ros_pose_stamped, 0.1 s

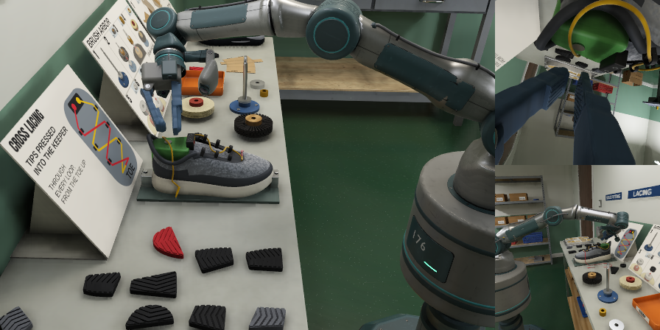R 680 -249 1010, 17 81 -56, -98 21 1, 13. Base. Camera 849 650 1502, -29 -79 -54, -94 34 2
pose: {position: {x: 0.6802, y: -0.2491, z: 1.0104}, orientation: {x: -0.554, y: 0.689, z: 0.296, w: 0.362}}
gripper: {position: 0.0134}
base: {forward: 0.0000, left: 0.0000, turn_left: 0.000}

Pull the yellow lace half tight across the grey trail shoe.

pose: {position: {x: 0.6821, y: -0.2453, z: 1.0077}, orientation: {x: -0.573, y: 0.654, z: 0.325, w: 0.373}}
